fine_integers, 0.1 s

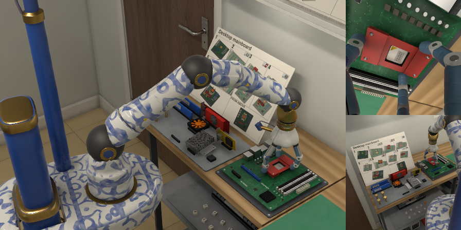R 625 -59 38, -1 2 -100, 99 15 0, 83, tips 0 -71 148, 35 16 149, -34 19 149. Base. Camera -156 -1246 1212, 27 77 -57, 94 -35 -4
62527,-5882,3812,-20314,-23729,-159,8265,0,-7074,14785,3543,1603,14916,-3355,1855,14927,0,0,0

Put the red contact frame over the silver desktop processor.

62547,-5879,3484,-20315,-23723,-155,6765,0,-6413,14916,2143,1231,14697,-1881,1143,14580,-4,0,0
